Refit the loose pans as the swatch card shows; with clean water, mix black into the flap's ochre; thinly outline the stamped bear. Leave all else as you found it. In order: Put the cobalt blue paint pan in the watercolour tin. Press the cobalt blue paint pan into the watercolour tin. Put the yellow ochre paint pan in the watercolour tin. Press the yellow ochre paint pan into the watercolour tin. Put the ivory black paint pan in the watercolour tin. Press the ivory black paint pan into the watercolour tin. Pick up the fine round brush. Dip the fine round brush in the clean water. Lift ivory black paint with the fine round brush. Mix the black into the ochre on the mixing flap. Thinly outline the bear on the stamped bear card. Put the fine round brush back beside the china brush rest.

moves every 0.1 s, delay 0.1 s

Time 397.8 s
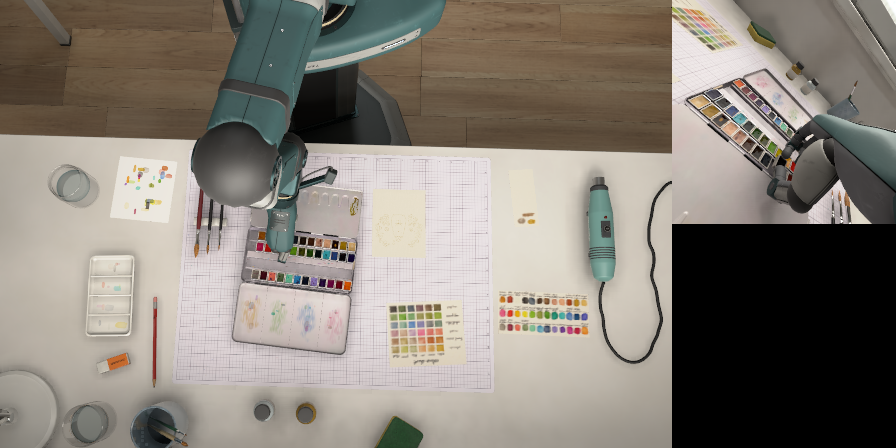C579 R475812306495600502484501401006t518531607i518561608m507544565e472676304

hold
R500502500499500500500
R500504500499499501500
R499504500
R499503501
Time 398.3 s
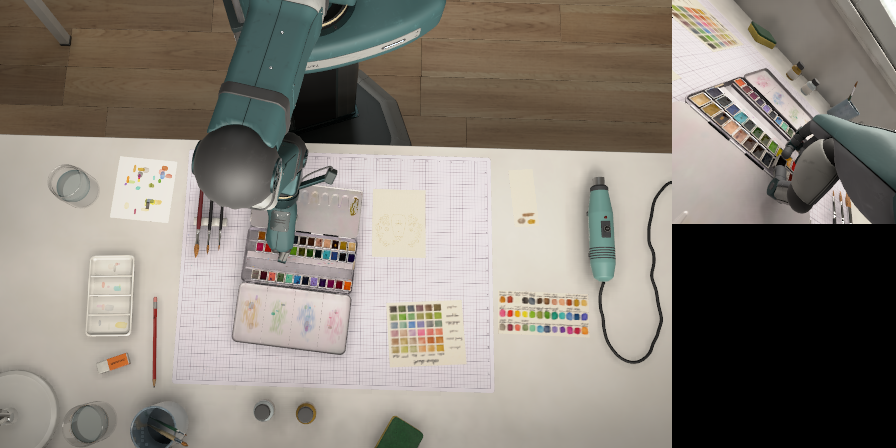C579 R475813305494600501485500401006t518531607i518561608m507544565e471677304

R500503501
R500503500
R500502500
hold
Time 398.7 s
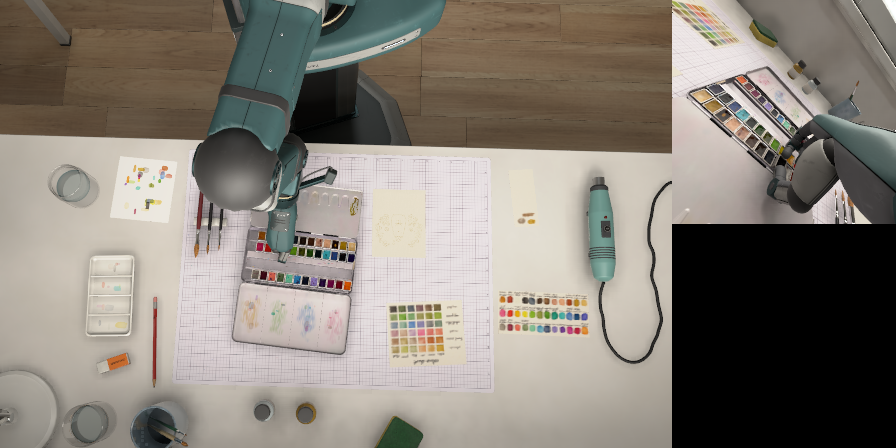C579 R475814306494600501485500401006t518531607i518561608m507544565e471679304

hold
Rt499502499
Rt500501500i500499500
Rt500499500i500501500
Rt500496501i499504500
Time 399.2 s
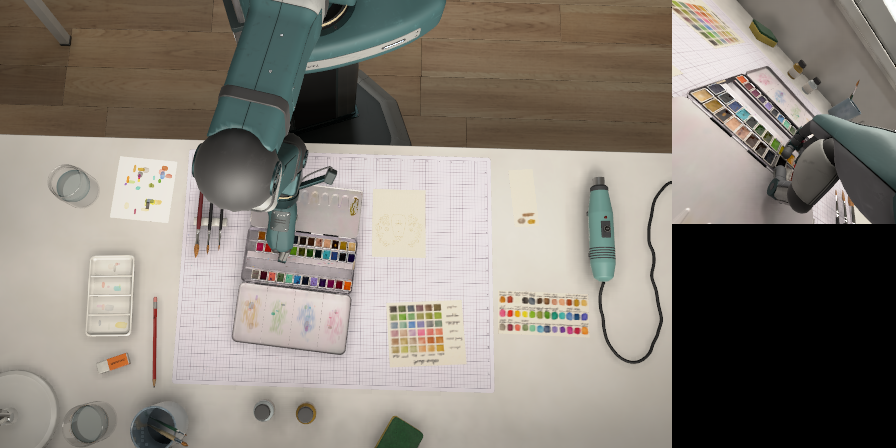C579 R475814306494600501485500401006t517531607i518561608m507544565e471679304

Rt500496500i500504500
Rt500498500i499504500m500499504
Rt500500499m500500506
Rm500500506
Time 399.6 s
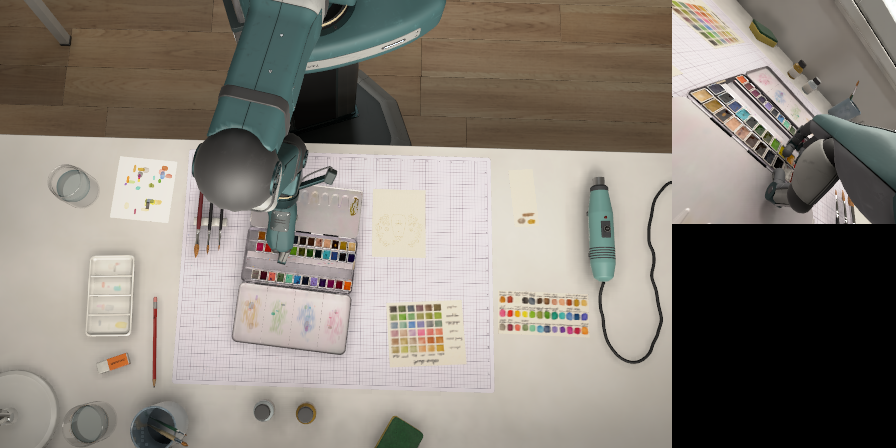C579 R475814306494600501485500401011t517528607i518564608m507544565e471679304

Rm499500505
R500499500
R500498500m500500502
hold
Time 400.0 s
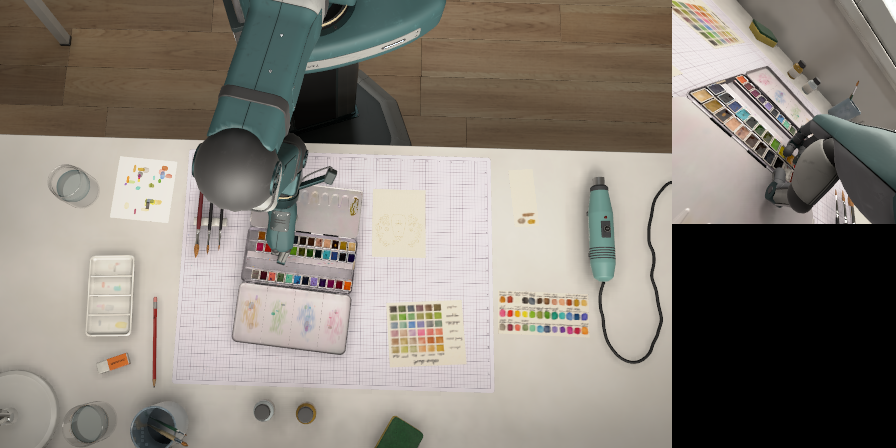C579 R475814306494600501485500401012t518528607i517566608m506544572e471679304

Rm500500501
hold
Ri500500499
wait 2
R500499500501502499500t500505500i500495500
R500498501502503497500
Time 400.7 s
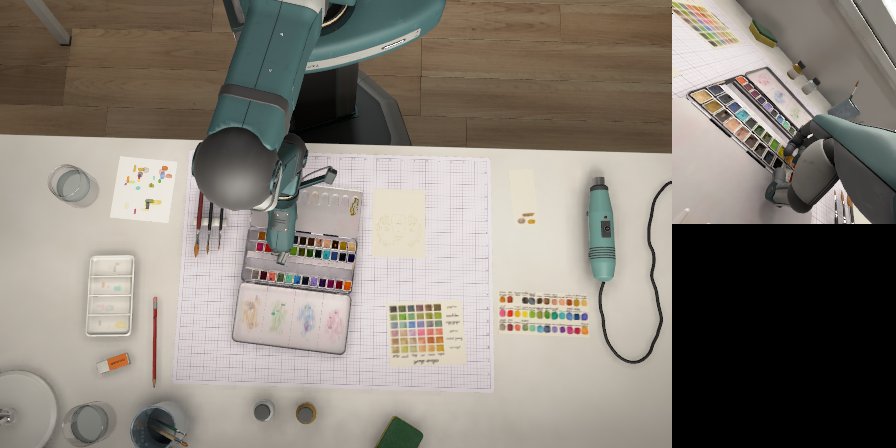C579 R475814306494600501485500401011t517528607i517566607m506543574e471678304

R500498502503505496500
R500499503504508494500t500502500i501495500
R499500503505509493500i501495500
R499500503505509494500t500502500i501495500
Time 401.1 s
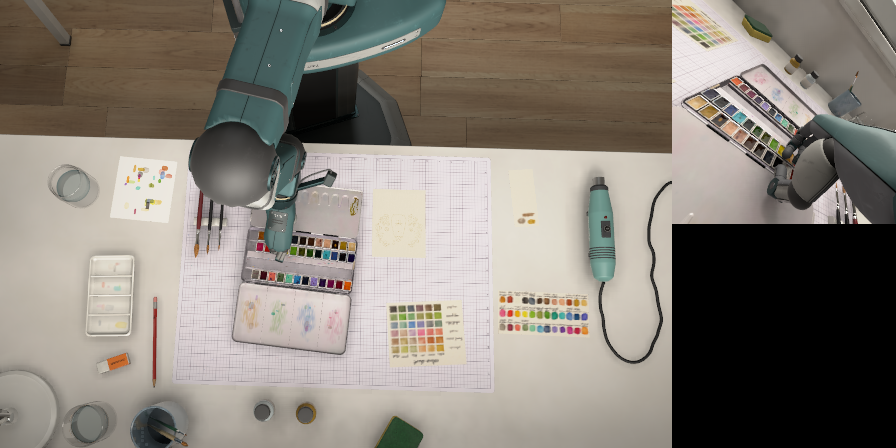C579 R475813307500600505477505403004t518533607i518561608m506543574e471676305

R499500502504507495500t500503500i500495500
R500500501503505497500t500503500i500495500
Rt500503500i500495500
R500500500501501499500t500503500
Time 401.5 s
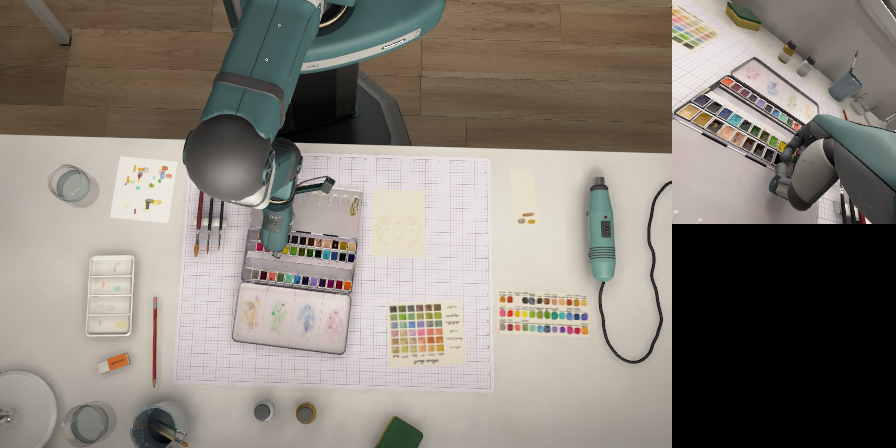C579 R475813308509599511468513406000t518536607i519555608m506543574e470673306

R500502500t500503500
R500503500500500500500t500504500
R500504500t500505499
R500504500t500501499i500497499
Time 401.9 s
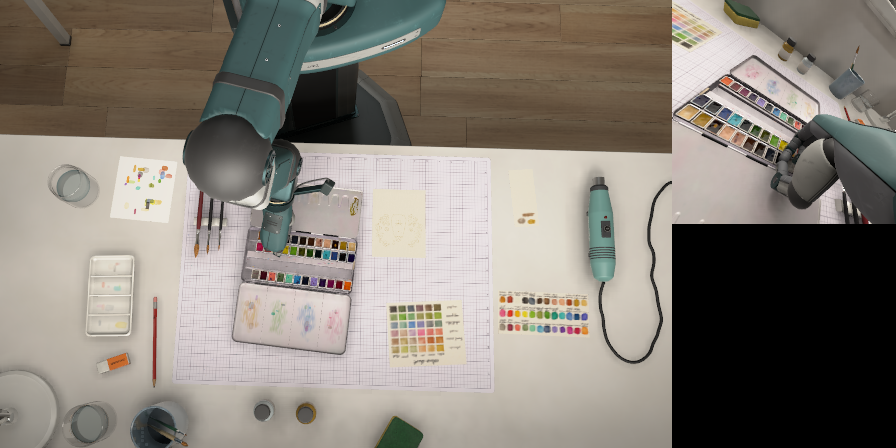C579 R475814308510599512467514407000t518539607i519552608m506543574e470674305

R500504500t501501498i501497498m500500498
R500504501i501497498m500500497
R499503501t500502499m500500497
Rm500500497
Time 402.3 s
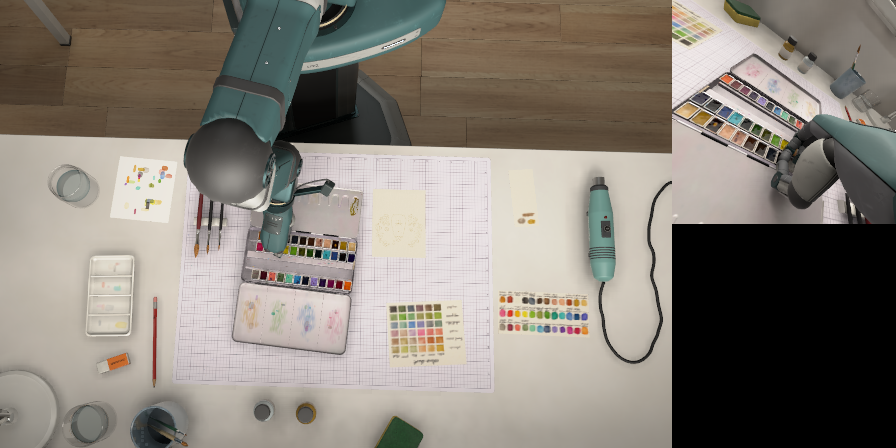C579 R475815308509599511467514407000t518539606i520551607m506543572e470675305

hold
Rm500500498
hold
hold
R500493501
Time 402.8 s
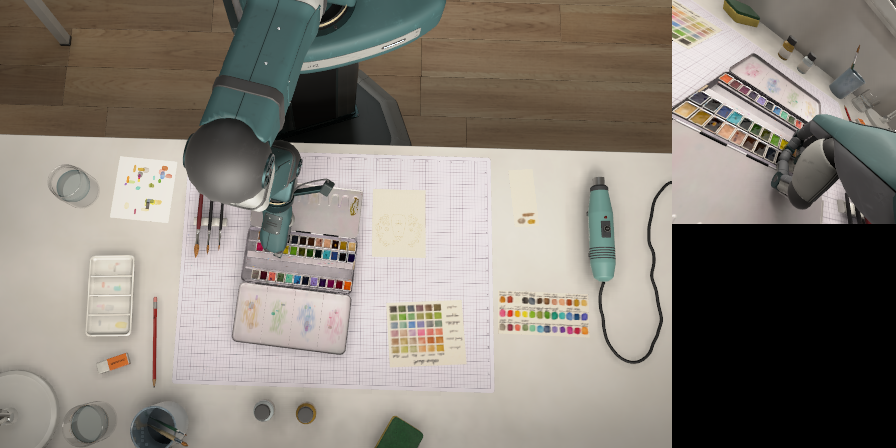C579 R475815308509599511467513407000t518539606i520551607m506543569e469675305

R500483501i500499500
R500478501t500501499
R501479501
R501487500
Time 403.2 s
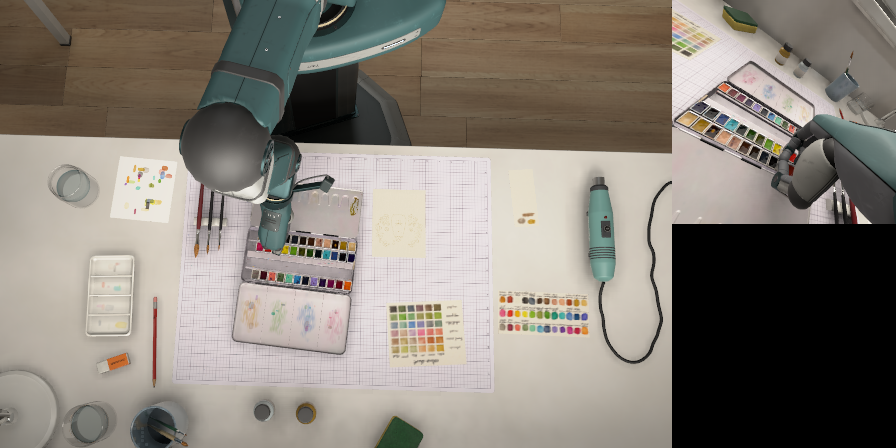C579 R475809308509599511467514407000t517539606i520551608m506543568e470669307

hold
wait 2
Rt501501500i500500501
Rt501493508i498511511m500500501
Rt500475518i496532519m500500502
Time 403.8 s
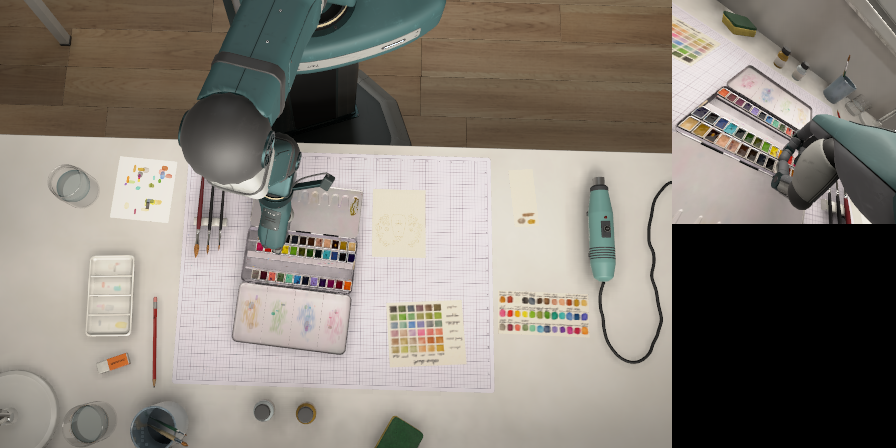C579 R475806308509599511467514407000t517539606i520551608m506543568e470665308

Rt497458517i496547514m500500505
Rt497462509i498540503m500500505
Rt499476500
Rt499487497i500509497
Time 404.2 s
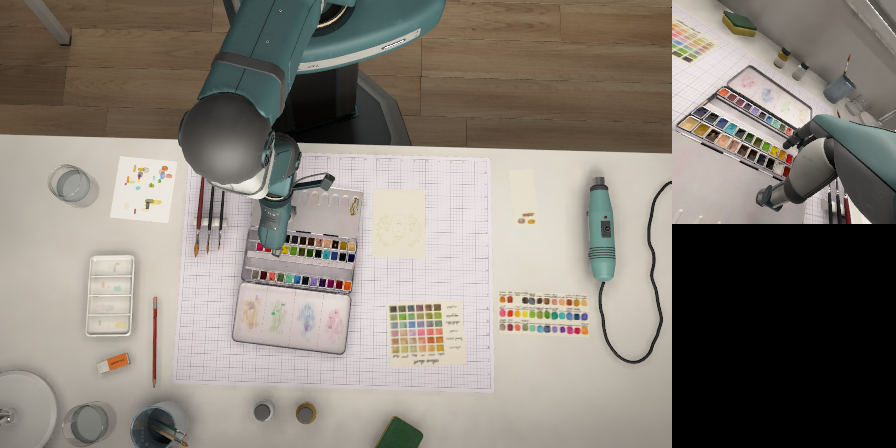C579 R475806308509599511467514407054t516501626i515597626m506543573e470665308

Rt500493498i500503499
hold
hold
hold
R498500500501497501500t500508502i500492502
